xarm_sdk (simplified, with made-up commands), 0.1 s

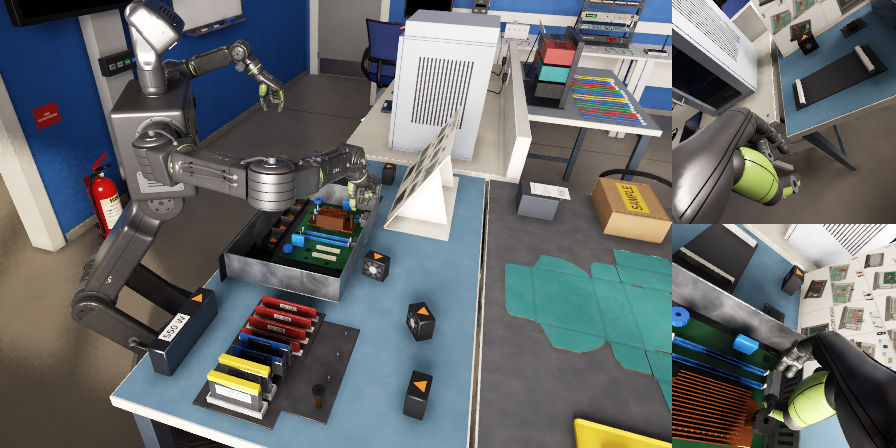R 541 -141 86, 1 0 -100, 67 75 1, 32, tips 21 27 123, 24 74 126, 7 75 125, -10 41 66, -21 39 59. L 349 402 193, 0 0 -100, -97 26 0, 15, tips 15 -26 124, 15 -68 125, 6 -43 74, -10 -40 66, -21 -39 59. Base. Camera 224 -1189 745, 19 81 -56, 98 -21 3
right.set_servo_cartesian([541.4, -141.1, 85.5, 179.5, 0.4, 138.2])
right.set_gripper_position(286)
right.move_thumb(20.6, 27.1, 123.5)
right.move_index(23.6, 74.3, 125.6)
right.move_middle(6.6, 74.6, 125.4)
right.move_ring(-9.7, 40.6, 65.7)
right.move_little(-21.4, 38.7, 59.4)
left.set_servo_cartesian([349.2, 402.5, 192.8, 180.0, 0.0, -105.2])
left.set_gripper_position(129)
left.move_thumb(15.1, -26.1, 124.3)
left.move_index(15.1, -67.8, 125.3)
left.move_middle(6.5, -43.4, 73.7)
left.move_ring(-9.6, -39.9, 65.6)
left.move_little(-21.4, -39.2, 59.1)
base.move(0.0, 0.0, 0.0)

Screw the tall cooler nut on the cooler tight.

right.set_servo_cartesian([551.3, -151.3, 91.9, 179.5, 0.4, 138.2])
right.set_gripper_position(313)
right.move_thumb(14.7, 23.0, 124.1)
right.move_middle(6.6, 75.0, 125.4)
right.move_ring(-9.7, 40.6, 65.8)
right.move_little(-21.2, 38.8, 59.4)
left.set_servo_cartesian([349.5, 401.2, 193.0, 180.0, 0.1, -105.2])
left.set_gripper_position(127)
left.move_thumb(15.2, -25.4, 124.7)
left.move_index(15.4, -67.3, 125.0)
left.move_middle(6.3, -43.0, 73.1)
left.move_ring(-9.6, -40.0, 65.8)
left.move_little(-20.9, -39.0, 58.3)
base.move(-0.1, -0.1, 0.0)
